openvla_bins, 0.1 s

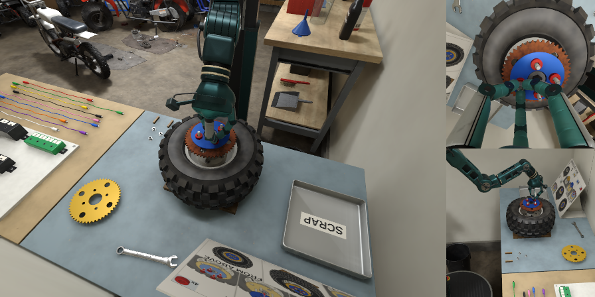R -21 -35 540, -1 64 77, 24 -75 62, 8, tips 0 -12 152, 10 6 152, -11 6 152. Base. Camera 615, 1 -64 -77

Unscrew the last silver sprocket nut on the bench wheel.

128 128 128 128 128 128 0 128 127 129 130 129 130 126 130 130 128 128 128
